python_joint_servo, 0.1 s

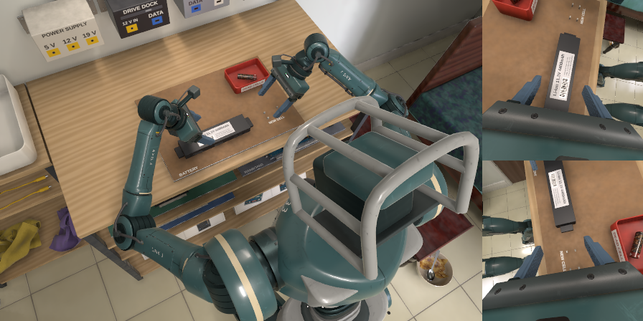R joints 58 39 -39 102 -88 95 -37, 464 -127 899, 0 57 -82, 100 0 0, 80. L joints 53 29 -34 99 -98 99 -37, 477 89 883, 0 -57 -82, -100 0 0, 80. Torso joints 266. Base. Camera -32 296 1751, 38 -26 -89, -48 -88 6
right.servo_j([1.006, 0.687, -0.681, 1.777, -1.535, 1.656, -0.651])
right.gripper.move(0.080)
left.servo_j([0.933, 0.498, -0.593, 1.721, -1.705, 1.727, -0.642])
left.gripper.move(0.080)
torso.move(0.266)
base.move(0.000, 0.000, 0.000)

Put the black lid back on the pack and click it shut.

right.servo_j([1.005, 0.687, -0.681, 1.777, -1.536, 1.655, -0.652])
left.servo_j([0.989, 0.609, -0.592, 1.711, -1.587, 1.740, -0.675])
